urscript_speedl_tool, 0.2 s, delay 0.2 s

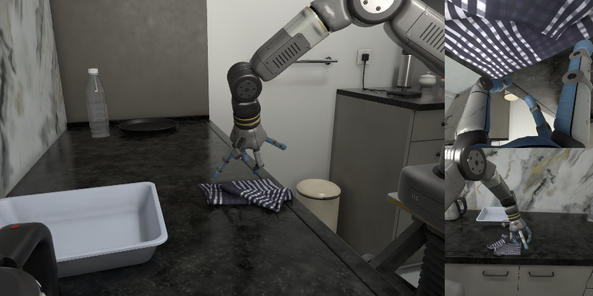R 67 271 777, 10 92 39, -42 -31 85, 34, tips 0 -24 123, 96 0 109, 0 24 123, -96 0 109. Camera 1134, 0 28 96, 100 1 0

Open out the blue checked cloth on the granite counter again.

speedl(in_tool([0.010, -0.019, 0.040, 0.04, -0.01, 0.17]), a=5)
rq_move(186)
set_thumb([0.000, 0.000, 0.000])
set_index([0.000, 0.000, 0.000])
set_middle([0.000, 0.000, 0.000])
set_ring([0.000, 0.000, 0.000])
